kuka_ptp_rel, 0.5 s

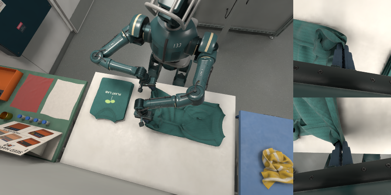R joints 77 36 -92 130 -102 69 84, 290 -24 929, -6 34 -94, 16 -93 -34, 4. L joints 94 6 -108 75 84 -81 -102, 531 28 928, 18 20 -96, 17 -97 -17, 3. Torso joints 416. Base. Camera 683 160 1886, -30 -19 -93, -40 92 -6

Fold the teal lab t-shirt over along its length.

R: PTP_REL {A1 -6.29, A2 8.64, A3 -3.80, A4 -1.88, A5 -4.73, A6 -6.35, A7 -10.21}
R: GRIP(3.8)
L: PTP_REL {A1 -7.58, A2 -11.83, A3 -1.27, A4 -18.46, A5 -0.73, A6 -0.22, A7 -5.41}
L: GRIP(0.0)
